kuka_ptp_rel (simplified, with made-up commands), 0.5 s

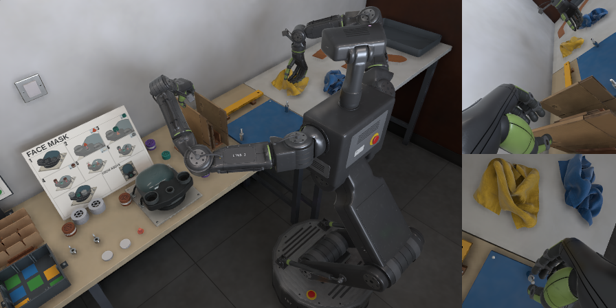R joints -48 140 38 90 124 -70 130, 513 -252 171, 11 61 -79, -14 -77 -62, 16, tips 15 31 125, 21 62 126, 4 62 126, -12 63 122, -28 65 109. L joints 85 56 -54 76 111 -78 -51, 561 293 294, 27 -16 -95, -34 91 -25, 28, tips 15 -25 125, 21 -68 125, 4 -68 125, -12 -69 122, -28 -71 109. Torso joints 362. Base. Camera -506 902 1128, 58 -44 -69, -65 -76 -7

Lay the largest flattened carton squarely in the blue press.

R: PTP_REL {A1 0.06, A2 -0.03, A3 -0.01, A4 0.08, A5 -0.02, A6 0.01, A7 0.04}
R: GRIP(15.7)
L: PTP_REL {A1 2.95, A2 -7.92, A3 -2.32, A4 -6.35, A5 -4.95, A6 -7.02, A7 -16.63}
L: GRIP(28.0)
